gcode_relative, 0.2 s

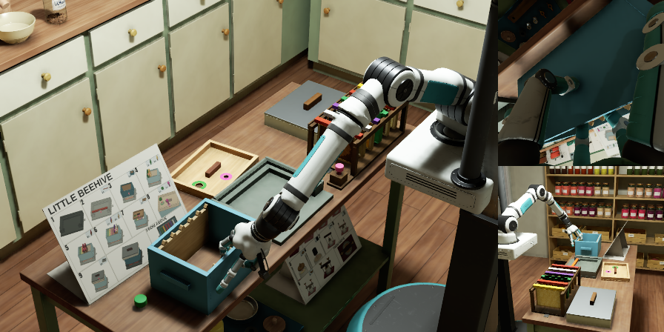R 355 639 91, 55 3 -83, 83 4 55, 18, tips 0 -18 144, 105 -34 136, 8 15 145, -7 15 146, -103 -33 138. Base. Camera -604 1850 1488, 49 -65 -58, -80 -60 0

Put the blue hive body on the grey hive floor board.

G91 G1 X0.0 Y0.5 Z6.3 A0.0 B0.0 C0.0 S3.6
M100 (index) -3.0 1.0 2.1
M100 (middle) 1.2 -1.4 -0.2
M100 (little) 2.6 1.2 2.2
